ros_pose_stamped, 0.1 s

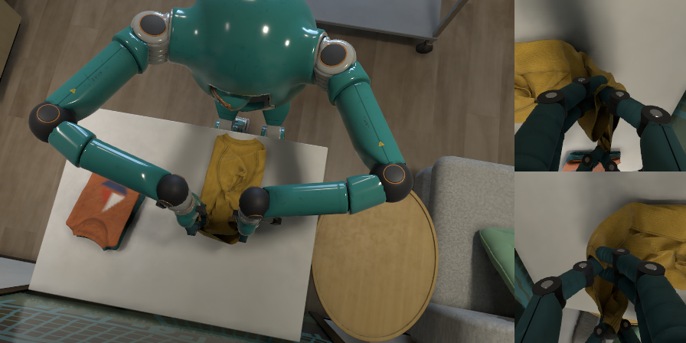R 511 -56 138, 22 14 -97, -98 1 -22, 0, tips 0 -4 145, 12 3 147, -12 5 147. L 503 72 133, 20 -11 -97, 98 1 20, 0, tips 0 7 145, 12 -1 146, -12 -7 147. Base. Camera 555 126 1179, -20 -4 -98, -17 99 -1
right_pose: {position: {x: 0.5114, y: -0.0565, z: 0.1379}, orientation: {x: -0.703, y: 0.698, z: -0.028, w: 0.129}}
right_gripper: {position: 0.0000}
right_thumb: {thumb_x: 0.0000, thumb_y: -0.0043, thumb_z: 0.1452}
right_index: {index_x: 0.0115, index_y: 0.0034, index_z: 0.1472}
right_middle: {middle_x: -0.0115, middle_y: 0.0046, middle_z: 0.1468}
left_pose: {position: {x: 0.5033, y: 0.0715, z: 0.1335}, orientation: {x: 0.704, y: 0.700, z: 0.033, w: 0.111}}
left_gripper: {position: 0.0000}
left_thumb: {thumb_x: 0.0000, thumb_y: 0.0068, thumb_z: 0.1454}
left_index: {index_x: 0.0115, index_y: -0.0009, index_z: 0.1463}
left_middle: {middle_x: -0.0115, middle_y: -0.0066, middle_z: 0.1471}
base: {forward: 0.0000, left: 0.0000, turn_left: 0.000}

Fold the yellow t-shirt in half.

right_pose: {position: {x: 0.5114, y: -0.0566, z: 0.1375}, orientation: {x: -0.704, y: 0.698, z: -0.028, w: 0.128}}
right_gripper: {position: 0.0002}
right_thumb: {thumb_x: 0.0000, thumb_y: 0.0265, thumb_z: 0.1240}
right_index: {index_x: 0.0115, index_y: -0.0227, index_z: 0.1316}
right_middle: {middle_x: -0.0115, middle_y: -0.0215, middle_z: 0.1317}
left_pose: {position: {x: 0.5033, y: 0.0714, z: 0.1333}, orientation: {x: 0.704, y: 0.700, z: 0.033, w: 0.111}}
left_thumb: {thumb_x: 0.0000, thumb_y: -0.0240, thumb_z: 0.1246}
left_index: {index_x: 0.0115, index_y: 0.0230, index_z: 0.1312}
left_middle: {middle_x: -0.0115, middle_y: 0.0210, middle_z: 0.1315}
base: {forward: -0.0030, left: 0.0000, turn_left: 0.000}
